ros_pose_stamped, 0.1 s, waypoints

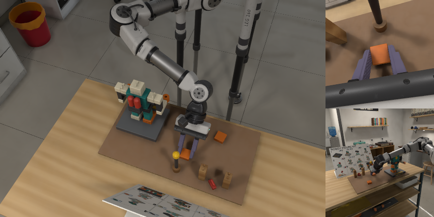R 793 120 28, 63 0 -78, 0 -100 0, 33. Base. Camera 1264 283 1025, -51 -26 -82, -39 92 -5
pose: {position: {x: 0.7926, y: 0.1201, z: 0.0279}, orientation: {x: -0.943, y: -0.001, z: -0.334, w: 0.002}}
gripper: {position: 0.0330}
base: {forward: 0.0000, left: 0.0000, turn_left: 0.000}

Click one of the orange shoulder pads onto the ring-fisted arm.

pose: {position: {x: 0.7926, y: 0.1201, z: 0.0350}, orientation: {x: -0.944, y: 0.005, z: -0.330, w: -0.001}}
gripper: {position: 0.0003}
base: {forward: -0.0003, left: 0.0005, turn_left: 0.001}
